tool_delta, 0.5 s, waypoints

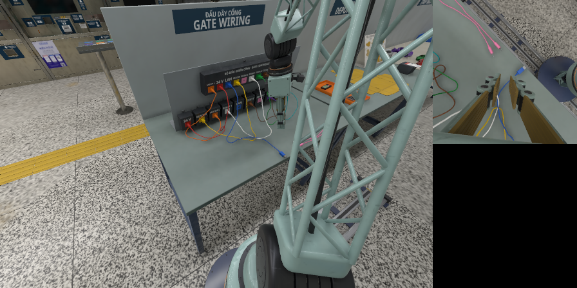R 313 479 635, 26 96 -9, -36 1 -93, 24. Base. Head -29 44. Camera 630, 0 70 71, 100 0 0

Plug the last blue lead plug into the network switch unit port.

R522549561480502566500 B500500500
